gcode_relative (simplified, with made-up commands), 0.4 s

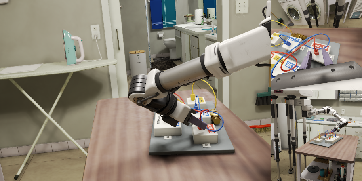R 545 58 69, -73 -27 -62, -34 94 -1, 33. Base. Camera 762 861 420, -5 -96 -27, -99 8 -9

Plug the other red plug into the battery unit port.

G91 G1 X14.6 Y5.5 Z12.2 A0.5 B-0.5 C0.0 S33.4
